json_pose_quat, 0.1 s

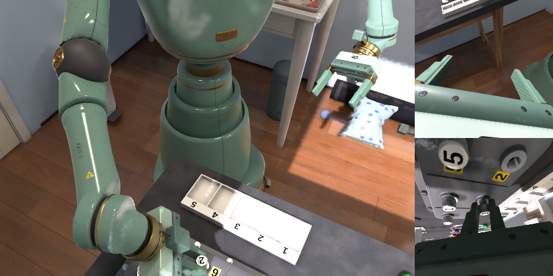R 625 -268 58, 17 57 -80, -95 30 1, 19. L 350 220 55, 35 -79 -49, -91 -18 -37, 110. Camera 870 -351 670, -62 26 -74, 38 92 0
{"right": {"position": [0.625, -0.268, 0.058], "rotation": [0.249, -0.559, 0.768, 0.190], "gripper": 0.019}, "left": {"position": [0.350, 0.220, 0.055], "rotation": [0.175, 0.605, -0.617, 0.471], "gripper": 0.110}}

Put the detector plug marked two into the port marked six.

{"right": {"position": [0.625, -0.267, 0.056], "rotation": [0.251, -0.560, 0.767, 0.187], "gripper": 0.031}}
